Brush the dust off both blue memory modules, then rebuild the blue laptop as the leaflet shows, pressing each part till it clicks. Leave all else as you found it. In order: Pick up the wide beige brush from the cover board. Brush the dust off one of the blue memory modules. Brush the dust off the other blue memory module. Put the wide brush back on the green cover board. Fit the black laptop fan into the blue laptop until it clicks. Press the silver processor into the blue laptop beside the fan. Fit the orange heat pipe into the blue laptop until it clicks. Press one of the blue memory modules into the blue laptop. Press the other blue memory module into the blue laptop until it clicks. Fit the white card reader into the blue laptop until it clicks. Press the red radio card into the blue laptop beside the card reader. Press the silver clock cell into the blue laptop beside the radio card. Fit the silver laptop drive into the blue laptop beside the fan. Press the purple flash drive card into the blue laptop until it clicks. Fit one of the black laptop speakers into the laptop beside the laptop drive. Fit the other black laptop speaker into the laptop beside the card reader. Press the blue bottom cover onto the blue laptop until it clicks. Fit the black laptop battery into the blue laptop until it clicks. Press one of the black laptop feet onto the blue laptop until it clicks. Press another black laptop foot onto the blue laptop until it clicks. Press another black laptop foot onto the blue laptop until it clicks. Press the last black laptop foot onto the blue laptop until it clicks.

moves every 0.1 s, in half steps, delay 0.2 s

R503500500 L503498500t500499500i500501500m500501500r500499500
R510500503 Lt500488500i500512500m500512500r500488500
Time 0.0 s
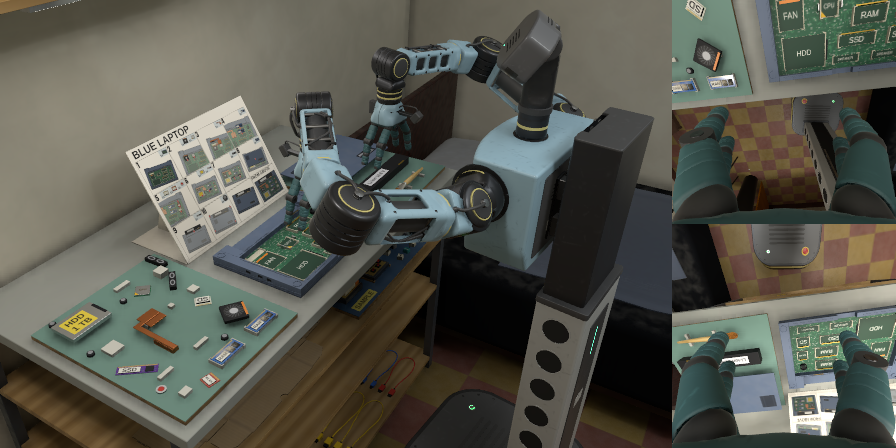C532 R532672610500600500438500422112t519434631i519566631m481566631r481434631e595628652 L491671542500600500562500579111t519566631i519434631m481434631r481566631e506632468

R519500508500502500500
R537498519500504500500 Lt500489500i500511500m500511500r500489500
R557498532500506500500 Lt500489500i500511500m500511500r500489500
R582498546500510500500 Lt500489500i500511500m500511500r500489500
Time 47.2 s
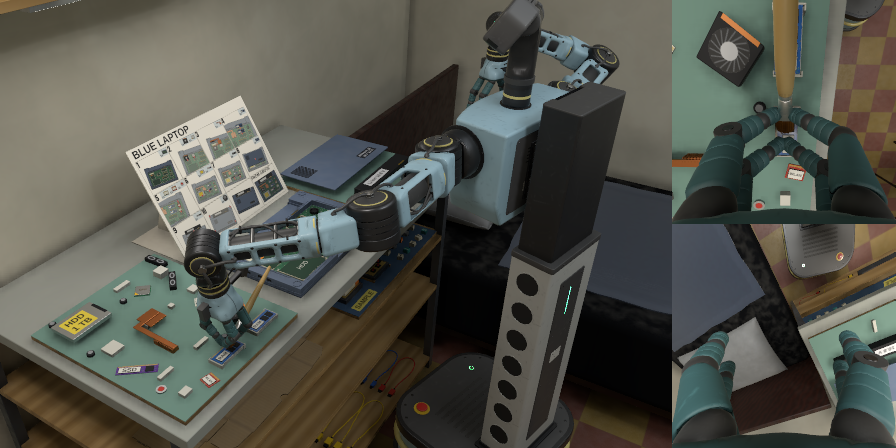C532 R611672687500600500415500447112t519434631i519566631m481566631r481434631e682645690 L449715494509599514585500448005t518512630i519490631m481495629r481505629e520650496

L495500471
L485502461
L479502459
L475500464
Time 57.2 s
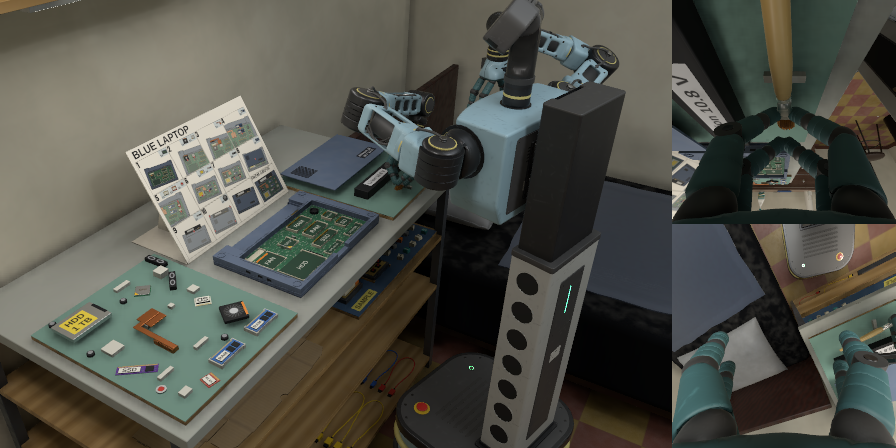C532 R611672687500600500415500447112t519434631i519566631m481566631r481434631e682645690 L545715652477589460586500449005t520512630i519490631m481495629r481505629e517646612

L499506496
hold
hold
hold
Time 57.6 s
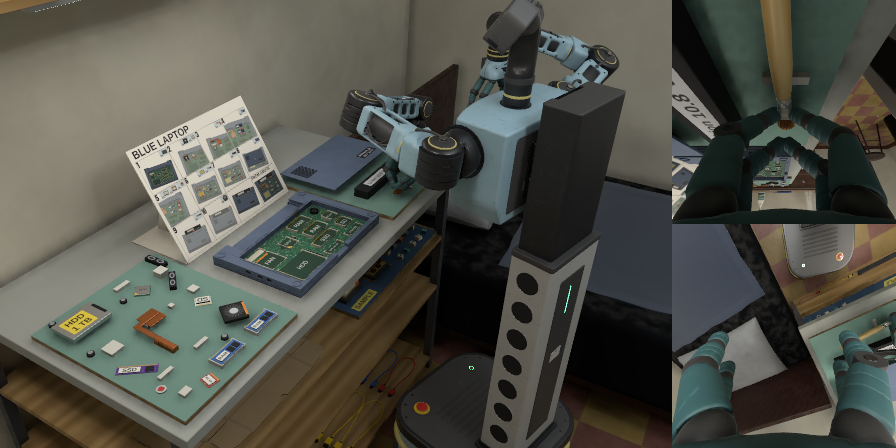C532 R611672687500600500415500447112t519434631i519566631m481566631r481434631e682645690 L544717651477589460586499449005t520512630i519490631m481495629r481505629e516647611

hold
L500498497t499488495i500521489m500517490r500483490
L500498497503500500500t500499500i500499500m500501500r500501500
Lt500502500i500498500m500498500r500502500
L500498497t500504500i500496500m500496500r500504500
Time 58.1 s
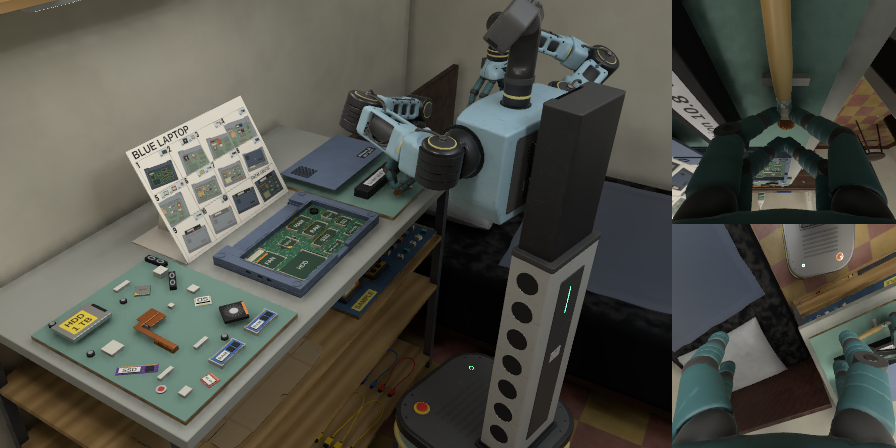C532 R611672687500600500415500447112t519434631i519566631m481566631r481434631e682645690 L544717651477589460586499449006t519512630i519490631m481495629r481505629e516647611

Lt500510500i500491499m500488500r500511500
L500498497t500511500i500490499m500488501r500511501
L500492497t500505500i500493499m500489501r500510501
L500482497i500497500r500506501
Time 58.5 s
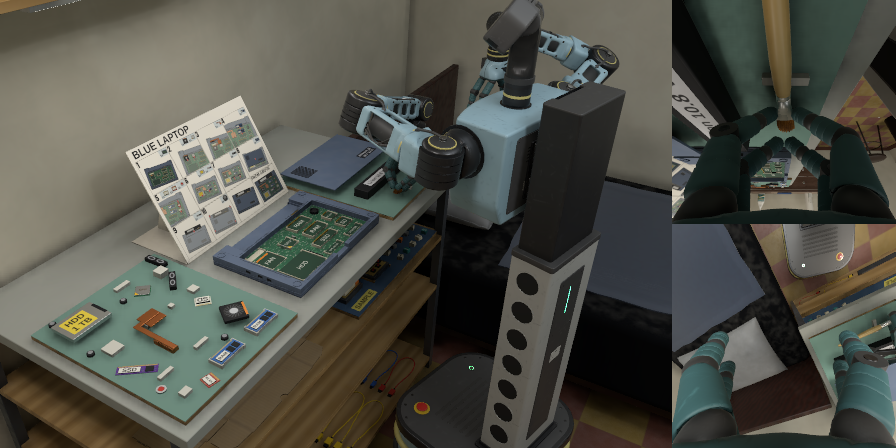C532 R611672687500600500415500447112t519434631i519566631m481566631r481434631e682645690 L544717651477589461586500449019t519519630i519483631m481488630r481512630e516647611

L500464497497500500500e500480497
L500448497e502468496
L499442498t499499501m500499500
L500444497500500500500i500501500r500501500e505460496
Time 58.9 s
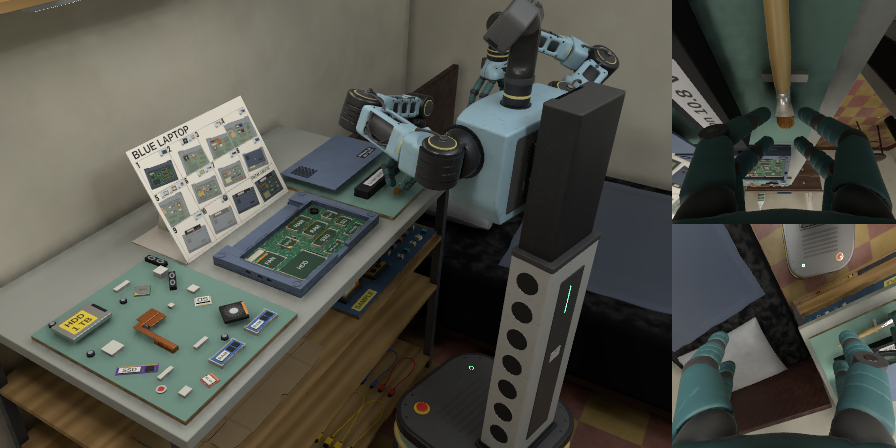C532 R611672687500600500415500447112t519434631i519566631m481566631r481434631e682645690 L544714651477589460586500449027t519522630i519478631m481480631r481520631e516644611

L498460497
L499476496
hold
hold
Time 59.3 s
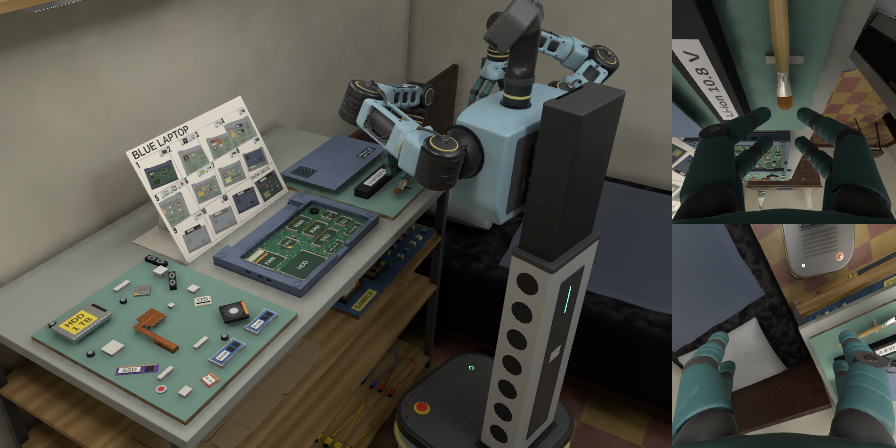C532 R611672687500600500415500447112t519434631i519566631m481566631r481434631e682645690 L544706651477589460586500449025t518521631i519479631m481479631r481521631e516639610

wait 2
Lt500503501i500498501m500497501r500502501
Lt500513503i500487503m500487503r500513503
Lt500529503i500471503m500471503r500529503
Lt500538500i500461500m500461500r500539500
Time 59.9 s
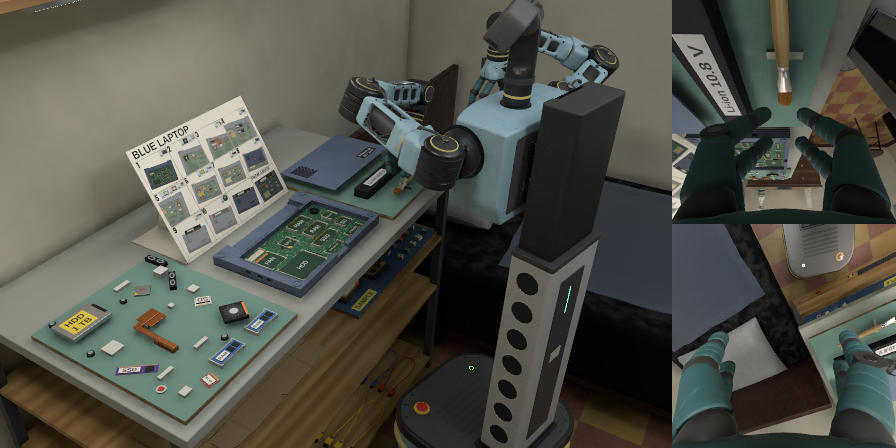C532 R611672687500600500415500447112t519434631i519566631m481566631r481434631e682645690 L544706651477589460586499449028t518522632i519478632m481478631r481522631e516639610

Lt500532496i500465497m500466497r500535497
Lt500519496i500478496
hold
Lr500504499
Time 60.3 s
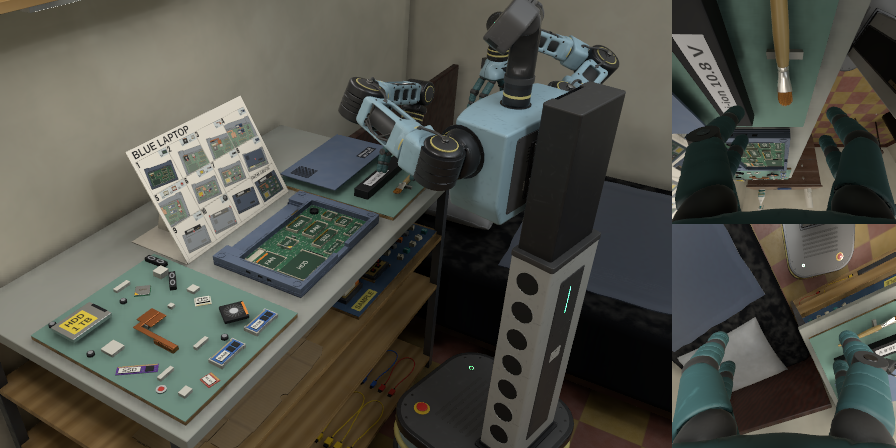C532 R611672687500600500415500447112t519434631i519566631m481566631r481434631e682645690 L544706651477589460586499449104t518561632i519441633m481441633r481559633e516639610

Lm500498500
L495500494500502500500t500488500i500512500m500512500r500488500
L488500487502506499500r500488500
L474502472503514498500t500489500i500511500r500489500
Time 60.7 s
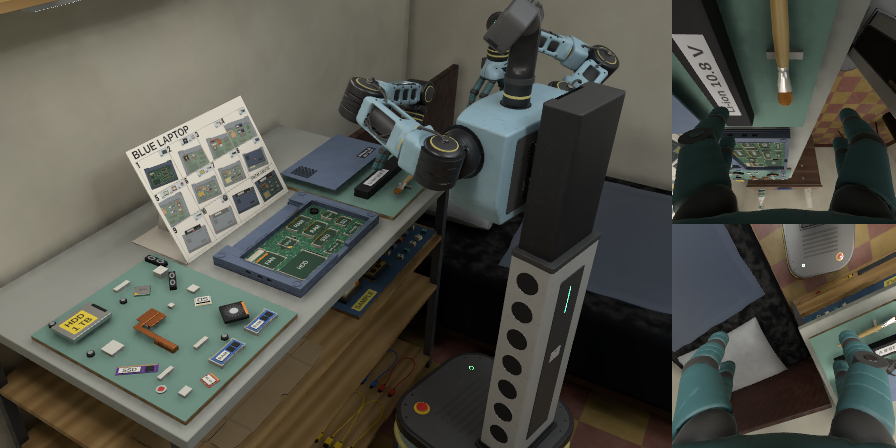C532 R611672687500600500415500447112t519434631i519566631m481566631r481434631e682645690 L544706651477589460586499449111t518564631i519436631m481436631r481564631e516639610

L456502455505522496500t500489499i500510499m500510499r500490499
L433504435505532496500t500489498i500511499m500511498r500489500
L413504415506542495500t500489493i500511494m500512493r500489496e417476407
L395506399508552494500t500485485i500513488m500514487r500488489
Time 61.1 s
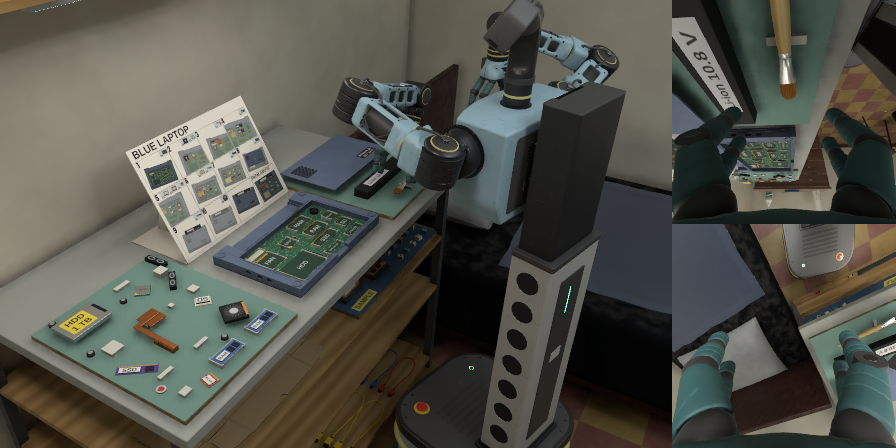C532 R611672687500600500415500447112t519434631i519566631m481566631r481434631e682645690 L539706646474590464581499441080t518547631i519451631m481451631r481550631e510638605

L385506384508560491500t500490488i500515484m500514485r500485484
L377508375509566488500i500505492m500505492r500495491
L377508370508570487500t501496495i500505494m500505494r500495493e421496294
L377508367506570488500t501500500i500499500m500499500r500501500
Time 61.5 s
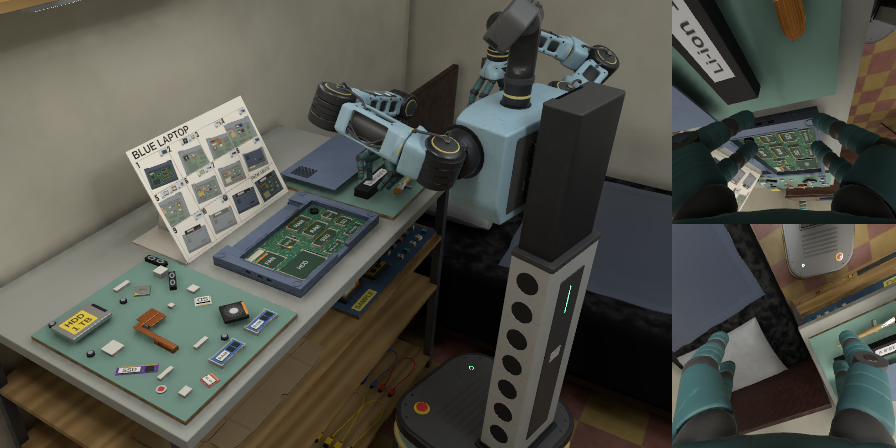C532 R611672687500600500415500447112t519434631i519566631m481566631r481434631e682645690 L522707631470592477561500420051t518534617i519467618m481467618r481534619e495635584

L379506366505572486500t500495499i500508498m500508498r500492499
L382506364503572488500t499499499i500503497m500502498r500496497
L382506364502572486500t499494497i500508497m500508497r500492497
L385508361502572486500t500490495i500513494m500514494r500486494
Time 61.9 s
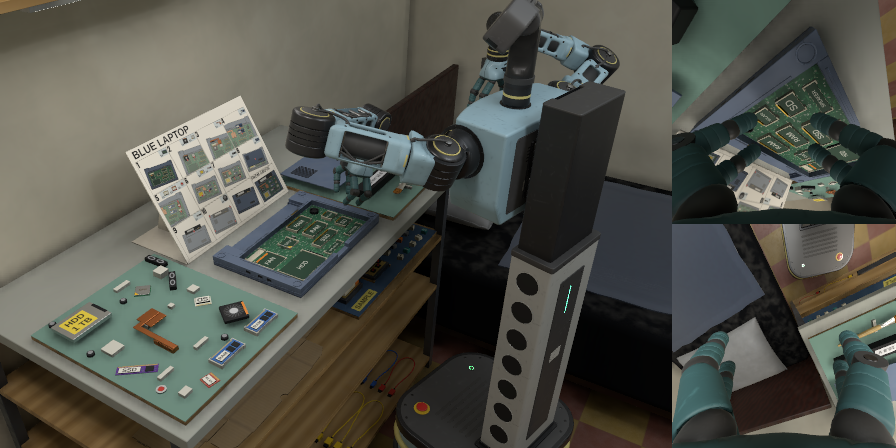C532 R611672687500600500415500447112t519434631i519566631m481566631r481434631e682645690 L503708612471595491528500404043t519530616i519470616m481471616r481531617e488637549

L385508359500572487500t500501499i500498499m500498499r500501498
L388508356499572488500t500504501i500495500
L390508352496572488500e619592359
L395506349493570488500m500496501e611580395
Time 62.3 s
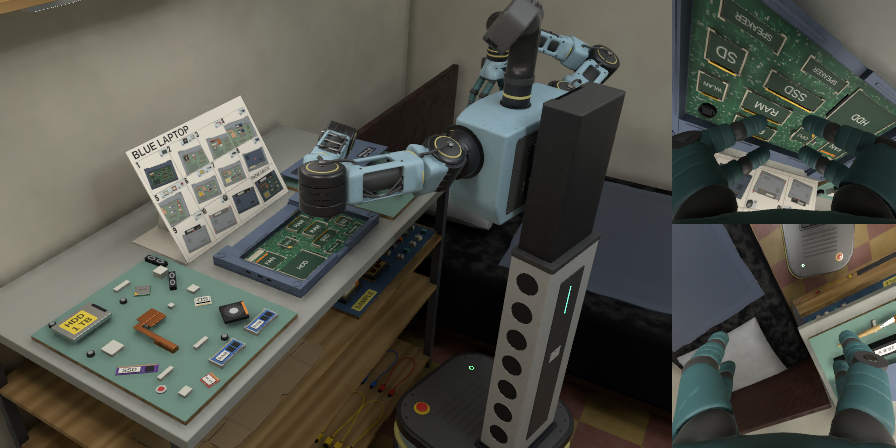C532 R611672687500600500415500447112t519434631i519566631m481566631r481434631e682645690 L483710589479598504485501401040t519529614i519472614m481472613r481528614e500651514

L398506346493570488500e596566428
L406504343492570489500e580548447
L412504338490572487500e562532463
L420502335489572488500e545516473
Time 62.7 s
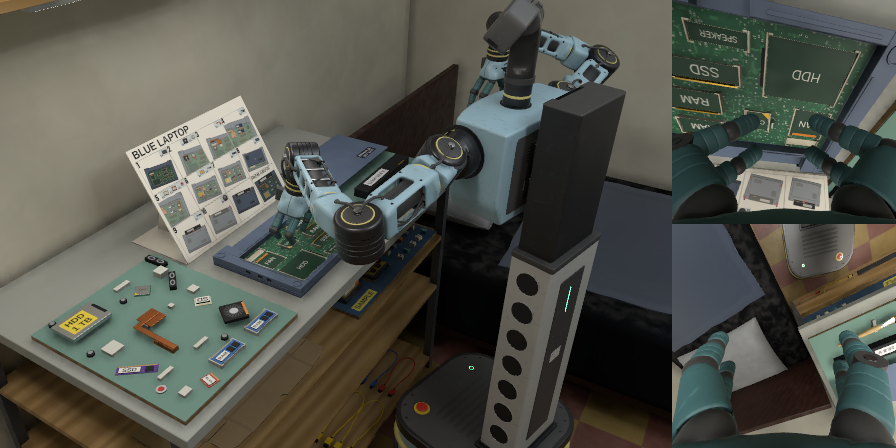C532 R611672687500600500415500447112t519434631i519566631m481566631r481434631e682645690 L470710570487599507455501411043t518530614i519470614m481470614r481530614e515662500

L426500333489572488500e530506483
L431500336488568491500e517500490
L436498346487562492500e506494495
L444502359488554494500e496492501
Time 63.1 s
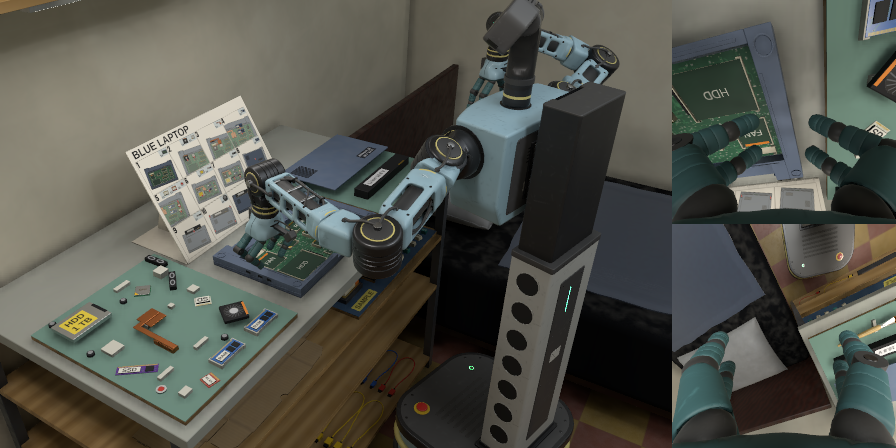C532 R611672687500600500415500447112t519434631i519566631m481566631r481434631e682645690 L458711546495600506425501433044t518530614i519470614m481470614r481530614e521664496

L450506375489546496500e494490502
L459512396490536497500e492492503
L466518415493526498500
L476522438494516499500
